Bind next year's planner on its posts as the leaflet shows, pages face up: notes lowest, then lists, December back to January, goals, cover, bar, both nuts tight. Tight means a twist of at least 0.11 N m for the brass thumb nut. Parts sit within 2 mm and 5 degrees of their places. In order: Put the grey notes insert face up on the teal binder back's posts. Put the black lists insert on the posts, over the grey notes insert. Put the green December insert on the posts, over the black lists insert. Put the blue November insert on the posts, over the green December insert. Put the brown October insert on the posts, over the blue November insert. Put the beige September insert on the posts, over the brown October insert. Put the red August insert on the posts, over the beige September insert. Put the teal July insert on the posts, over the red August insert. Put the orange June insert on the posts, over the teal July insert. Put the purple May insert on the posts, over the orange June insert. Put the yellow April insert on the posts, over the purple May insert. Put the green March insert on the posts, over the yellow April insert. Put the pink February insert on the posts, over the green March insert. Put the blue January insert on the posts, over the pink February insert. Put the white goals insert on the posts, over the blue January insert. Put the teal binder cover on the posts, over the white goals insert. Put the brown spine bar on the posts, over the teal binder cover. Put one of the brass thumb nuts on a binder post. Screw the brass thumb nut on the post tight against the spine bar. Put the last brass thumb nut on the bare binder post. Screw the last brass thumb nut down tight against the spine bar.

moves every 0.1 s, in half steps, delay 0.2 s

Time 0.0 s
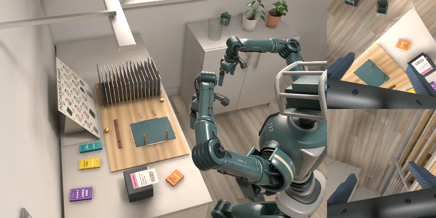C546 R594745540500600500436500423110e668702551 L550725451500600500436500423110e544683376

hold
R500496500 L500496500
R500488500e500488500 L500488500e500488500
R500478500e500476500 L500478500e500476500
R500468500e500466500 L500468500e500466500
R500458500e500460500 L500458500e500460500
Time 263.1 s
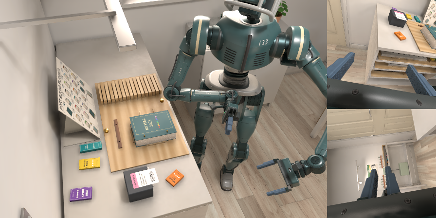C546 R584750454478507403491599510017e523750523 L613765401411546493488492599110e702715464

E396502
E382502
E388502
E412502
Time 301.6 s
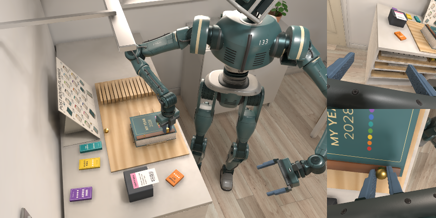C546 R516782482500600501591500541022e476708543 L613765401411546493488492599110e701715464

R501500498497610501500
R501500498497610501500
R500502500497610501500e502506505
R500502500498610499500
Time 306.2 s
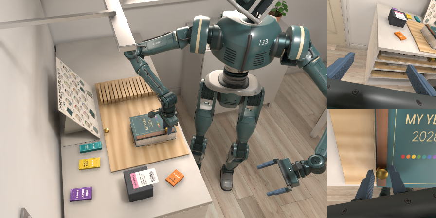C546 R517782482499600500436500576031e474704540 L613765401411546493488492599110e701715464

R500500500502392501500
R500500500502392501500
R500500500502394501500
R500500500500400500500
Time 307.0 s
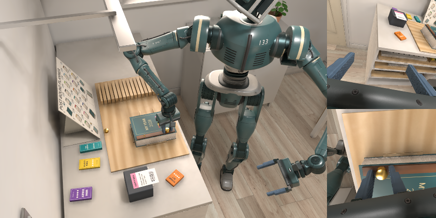C546 R517782482500600500412500453031e474701539 L613765401411546493488492599110e701715464

hold
hold
hold
hold
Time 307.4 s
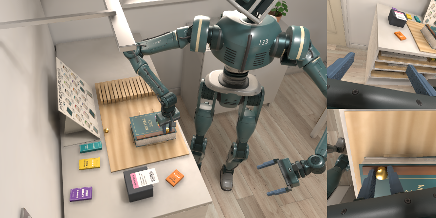C546 R517782482500600500412500452023e474701539 L613765401411546493488492599110e701715464

hold
R500500500500546500490
R500500500500590500500
R500500500499608502500e500502500
R500500500497610501500
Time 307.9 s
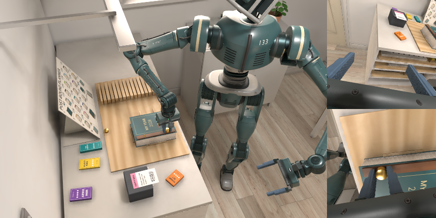C546 R516782482500600500402500482023e474702539 L613765401411546493488492599110e701715464

R500500500498610499500
R500500500500610500500
R500500500500610500500
R502500501500610500500
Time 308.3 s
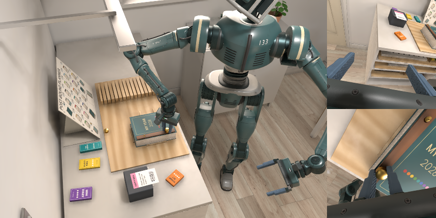C546 R516782482500600500418500557023e474703540 L613765401411546493488492599110e701715464

R502500501500610500500
R503500499498610499500
R503500499498610499500
R503500499498610499500
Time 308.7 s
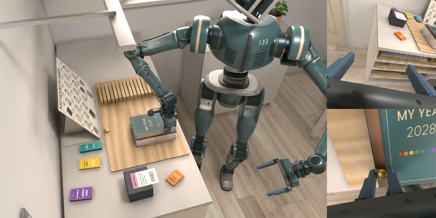C546 R516782482500600500484500599023e475704541 L613765401411546493488492599110e701715464

R501500498498610499500
R501500498498610499500
R501500498497612501500
R501500498497612501500
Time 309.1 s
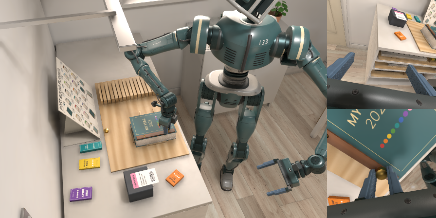C546 R516782482500600501560499580023e475706542 L613765401411546493488492599110e701715464

R501500498497610501500
R501500498497610501500e503506503
R501500498497610501500
R501500498497610501500
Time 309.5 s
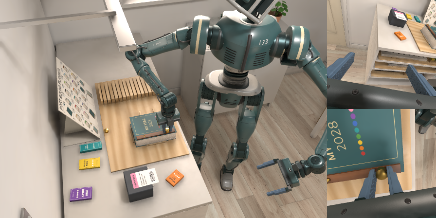C546 R516782483500600500599500513023e476708543 L613765401411546493488492599110e701715464

R501500498498610499500
R501500498498610499500
R501500498499610502500
R501500498497610501500
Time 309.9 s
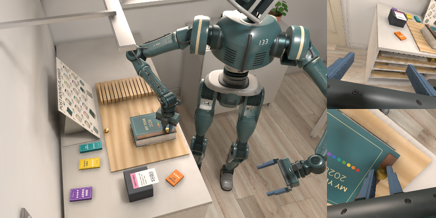C546 R517782482500600500578500438023e477710544 L613765401411546493488492599110e701715464

R499500497498610499500
R499500497498610499500
R501500498498610499500e506512507
R501500498497610501500
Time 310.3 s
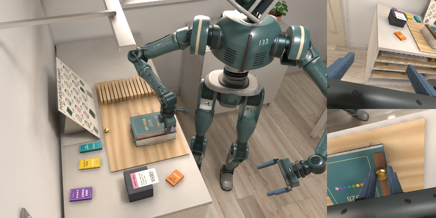C546 R517782482500600500510500401023e479714546 L613765401411546493488492599110e701715464

R501500498497610501500
R500500500498604499510
R500500500498566499508
R500500500499526502500
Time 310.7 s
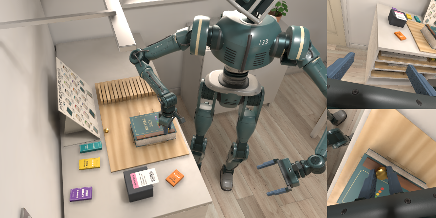C546 R517782482500600500437500423026e481718548 L613765401411546493488492599110e701715464

hold
hold
hold
R498500499500484500500
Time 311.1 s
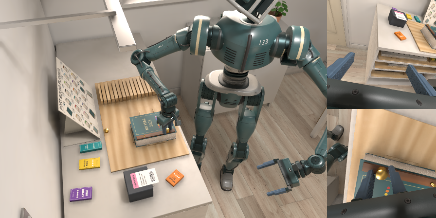C546 R517782482500600500428500430031e482719548 L613765401411546493488492599110e701715464

R498500499500466500500
R500500500500436500500
R502500501500408500500
R500500500500394500500
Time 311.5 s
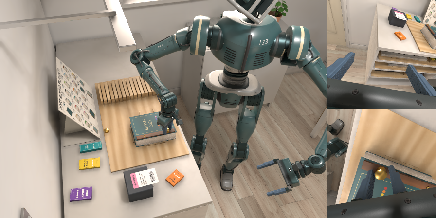C546 R517782482500600500448500415031e481717548 L613765401411546493488492599110e701715464

R500500500503392499500
R500500500503394499500
R500500500500394500500
R500500500500392500500
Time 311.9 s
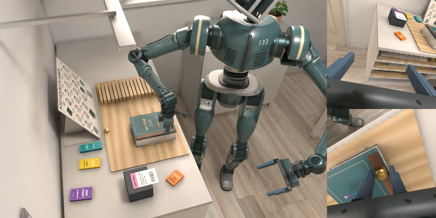C546 R517782482500600500522500402031e478713546 L613765401411546493488492599110e701715464

R500500500502392501500
R500500500502392501500
R500500500500392500500
R500500500500392500500
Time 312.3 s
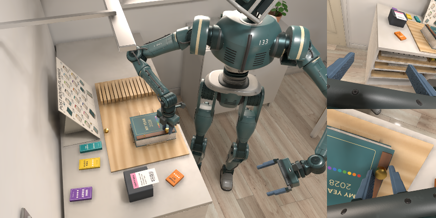C546 R517782482500600500584500446031e477710544 L613765401411546493488492599110e701715464

R500500500502392501500
R500500500502392501500
R500500500500392500500
R500500500500394500500
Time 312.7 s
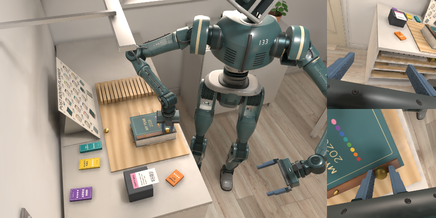C546 R517782482500600500598500522031e476708543 L613765401411546493488492599110e701715464

R500500500502394501500
R500500500502392501500
R498500499500392500500
R500500500500392500500
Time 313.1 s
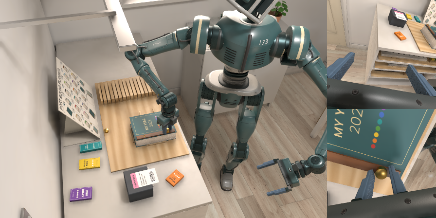C546 R517782482500600500554500584031e475706542 L613765401411546493488492599110e701715464

R499500502502392501500
R500498500502392501500
R500500500500392500500
R500500500500392500500
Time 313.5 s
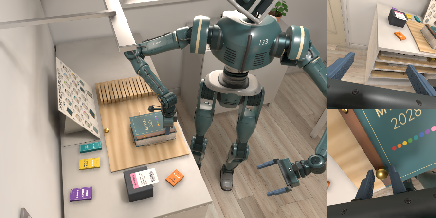C546 R517782482500600500479500598031e475704541 L613765401411546493488492599110e701715464

R500500500500392500500
R500500500500394500500
R500500500502394501500
R500500500502392501500
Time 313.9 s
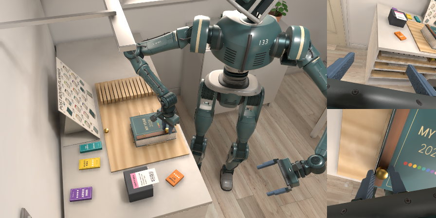C546 R517782482500600500416500555031e474703540 L613765401411546493488492599110e701715464

R500500500500392500500
R500500500500392500500
R500500500500400500500
R500500500500436500500
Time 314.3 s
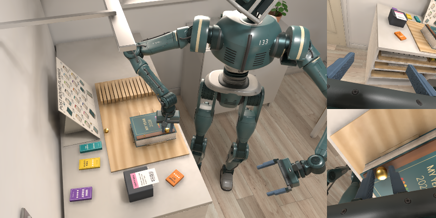C546 R516782482500600500402500479031e474702539 L613765401411546493488492599110e701715464

R500500500500474500500
R500500500
R500500500500500500484
R500500500500502500500
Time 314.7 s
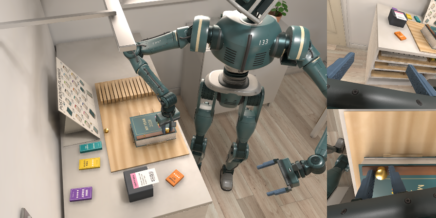C546 R517782482500600500412500452031e474701539 L613765401411546493488492599110e701715464

hold
hold
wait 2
R500500500500546500490
R500500500500590500500
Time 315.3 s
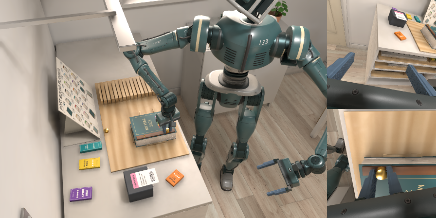C546 R517782482500600500412500453023e474701539 L613765401411546493488492599110e701715464

R500500500500610500500e500500500
R500500500498612499500
R500500500498612499500
R500500500498612499500
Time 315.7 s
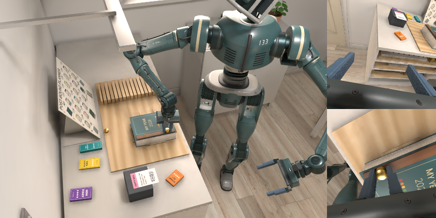C546 R516782482500600500401500512022e474702539 L613765401411546493488492599110e701714464

R500500500500614500500
R500500500498614499500
R500500500498612499500
R501500498498612499500
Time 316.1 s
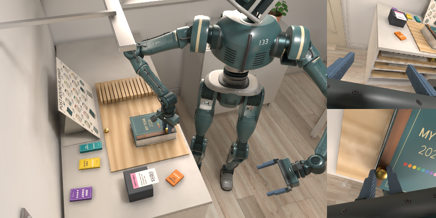C546 R516782482499600500450500587022e474703540 L613765401411546493488492599110e701715464

R501500498498612499500
R501500498498612499500
R501500498498612499500
R501500498498612499500
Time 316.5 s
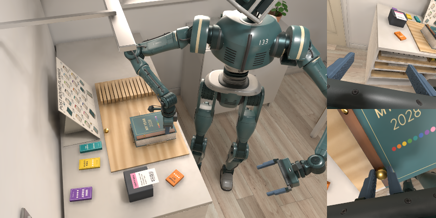C546 R516782482500600501518500598022e475705541 L613765401411546493488492599110e701715464

R501500498497612501500
R501500498497614501500
R501500498497614501500
R501500498497608501500e501504504
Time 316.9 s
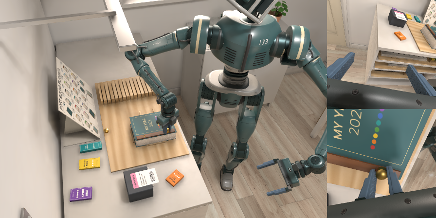C546 R516782482500600501584500554022e476707542 L613765401411546493488492599110e701715464

R501500498497588501500
R501500498497568501500
R501500498498558499500
R501500498500556500500
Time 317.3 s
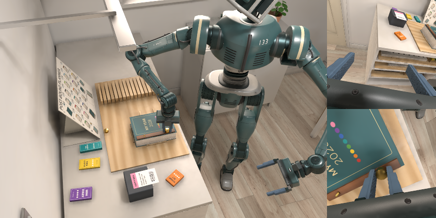C546 R517782482500600500599500487022e476708543 L613765401411546493488492599110e701715464

R501500498500556500500
R501500498498552499500
R500500500500534500500
R500500500500488500500
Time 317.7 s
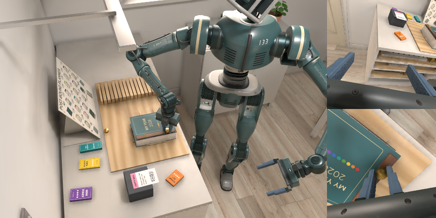C546 R516782482500600500584500446023e477710544 L613765401411546493488492599110e701715464

hold
hold
hold
hold
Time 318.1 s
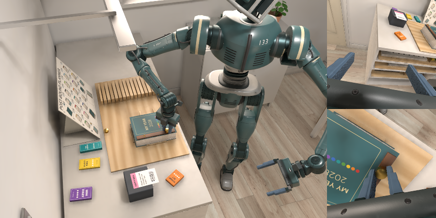C546 R516782482500600500586500450023e477709544 L613765401411546493488492599110e701715464

R500500500500516500500
R500500500500532500500
R500500500500542500500
R502500501500540500500
R500500500500526500500
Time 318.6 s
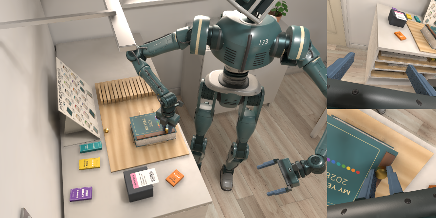C546 R516782482500600500579500438023e477710544 L613765401411546493488492599110e701715464

hold
hold
R501500498500514500500
R501500498500526500500
